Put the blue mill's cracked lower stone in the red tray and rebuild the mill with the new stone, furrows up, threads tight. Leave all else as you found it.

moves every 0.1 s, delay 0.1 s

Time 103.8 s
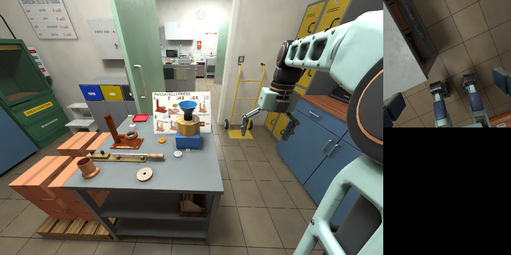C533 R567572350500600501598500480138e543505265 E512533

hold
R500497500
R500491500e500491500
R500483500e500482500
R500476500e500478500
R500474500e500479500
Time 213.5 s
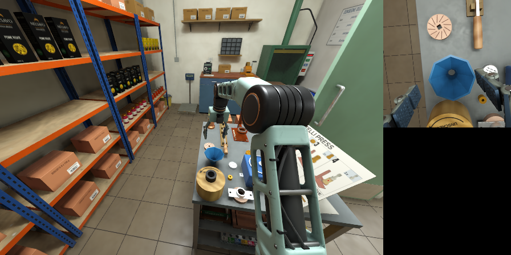C533 R531611402499599513600500507095e537524305 E512533

R498541538505499501500
R498541537505499501500
R499541536505499500500
R499541535505499500500
R499541533505499500500
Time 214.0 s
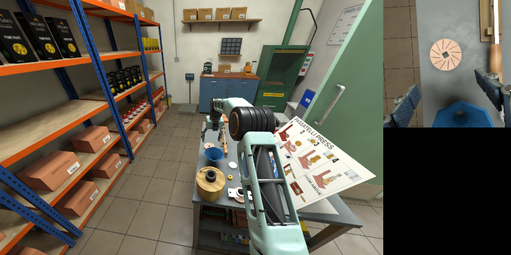C533 R530633422498598520600500509095e537542321 E512533

R499540530505499500500
R499532521
R499521512503500501500
R500509505
hold
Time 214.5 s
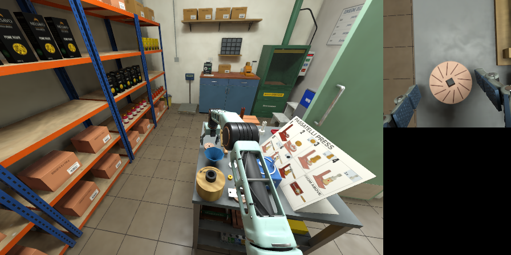C533 R529650433497597525600500509095e536559331 E512533

hold
R500500500
R500501500
R501506499
R503511498
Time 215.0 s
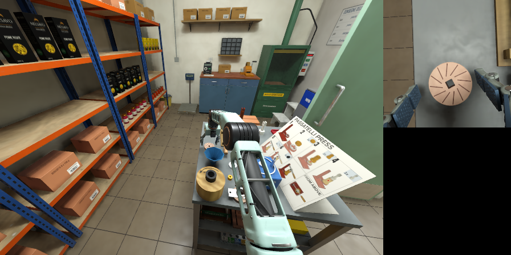C533 R529650433497597526600500509095e537559331 E512533

R503513499
R501512500
R499510500
R499508500
R500505500
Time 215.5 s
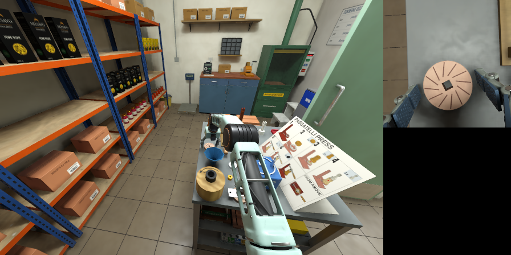C533 R530656433497597526600500509095e537561332 E512533

hold
hold
R500499500500500500460
R500500500500500500460
R500500500500500500460
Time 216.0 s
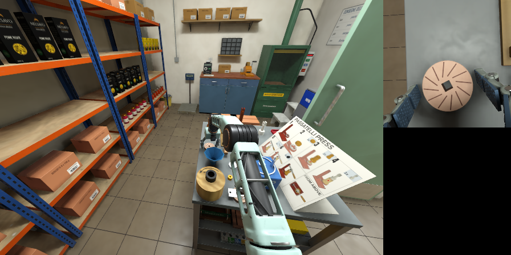C533 R530657433497597526600500509091e537562332 E512533

R500500500500500500460
R500500500500500500490
R500500500500500500490
R500500500500500500490
hold
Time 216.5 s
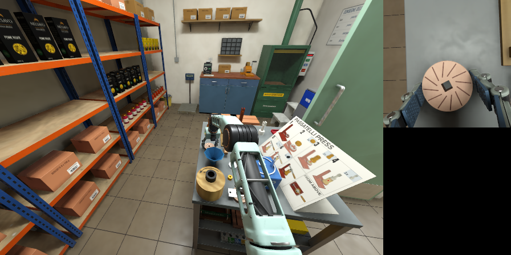C533 R530657433497597526600500509078e537562332 E512533

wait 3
R500488499500504500500
R502474498500510500500
R507458494500518499500
R512450488500524499500
R518450482500527500500
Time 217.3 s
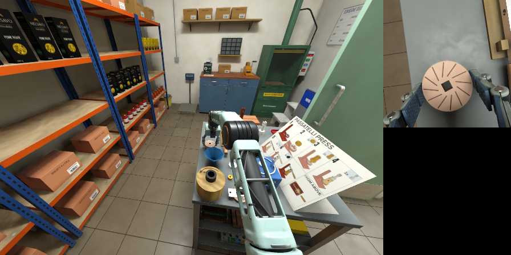C533 R531648431502597525600500494078e535556329 E512533

R523454477500529500500
R528460473500529500500
R530463470500528499500
R533467467499528499500
R533470466499529500500
